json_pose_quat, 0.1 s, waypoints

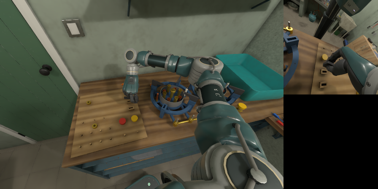R 476 -185 122, -3 0 -100, -82 57 2, 3, tips 14 36 124, 24 53 126, 7 56 125, -10 41 57, -22 42 52. Base. Head -28 48. Camera 124 -41 582, 59 -31 -75, -47 -88 0
{"arm": {"position": [0.476, -0.185, 0.122], "rotation": [0.011, 0.465, -0.885, -0.008], "gripper": 0.003, "thumb": [0.014, 0.036, 0.124], "index": [0.024, 0.053, 0.126], "middle": [0.007, 0.056, 0.125], "ring": [-0.010, 0.041, 0.057], "little": [-0.022, 0.042, 0.052]}, "base": [0.000, 0.000, 0.000], "head": [-0.488, 0.838]}

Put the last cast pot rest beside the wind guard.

{"arm": {"position": [0.453, -0.206, 0.142], "rotation": [0.023, 0.273, -0.962, -0.024], "gripper": 0.000, "thumb": [0.016, 0.051, 0.119], "index": [0.022, 0.046, 0.123], "middle": [0.006, 0.049, 0.122], "ring": [-0.009, 0.041, 0.057], "little": [-0.021, 0.042, 0.051]}, "head": [-0.483, 0.839]}
